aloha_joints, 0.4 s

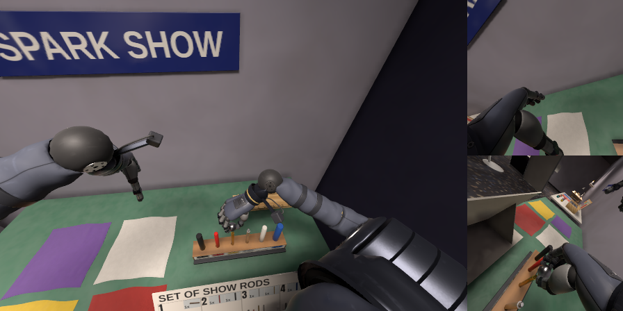R joints 0 48 -12 130 74 -76 -35, 349 -178 1001, -1 6 -100, 28 96 6, 22, tips 18 35 125, 23 73 127, 3 71 127, -13 79 122, -28 81 109. L joints 89 28 -76 113 57 -97 79, 518 48 1204, 0 0 -100, -100 0 0, 96, tips 15 12 123, 21 -106 124, 4 -106 125, -13 -107 122, -28 -104 102. Torso joints 830. Base. Head -30 40. Camera 124 -43 1551, 66 -39 -64, -50 -86 0
[1.554, 0.488, -1.330, 1.977, 1.001, -1.701, 1.379, 1.00, 0.015, 0.012, 0.123, 0.021, -0.106, 0.124, 0.004, -0.106, 0.125, -0.013, -0.107, 0.122, -0.028, -0.104, 0.102, 0.006, 0.830, -0.216, 2.263, 1.285, -1.324, -0.603, 0.23, 0.018, 0.035, 0.125, 0.023, 0.073, 0.127, 0.003, 0.071, 0.127, -0.013, 0.079, 0.122, -0.028, 0.081, 0.109, 0.830, 0.000, 0.000, 0.000, -0.529, 0.699]

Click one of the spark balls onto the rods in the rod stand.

[1.554, 0.488, -1.330, 1.977, 1.001, -1.701, 1.379, 1.00, 0.015, 0.012, 0.123, 0.021, -0.106, 0.124, 0.004, -0.106, 0.125, -0.013, -0.107, 0.122, -0.028, -0.104, 0.102, -0.026, 0.821, -0.232, 2.230, 1.262, -1.288, -0.647, 0.07, 0.018, 0.053, 0.120, 0.022, 0.066, 0.126, 0.004, 0.060, 0.124, -0.013, 0.079, 0.122, -0.027, 0.081, 0.109, 0.830, 0.000, 0.000, 0.000, -0.529, 0.699]
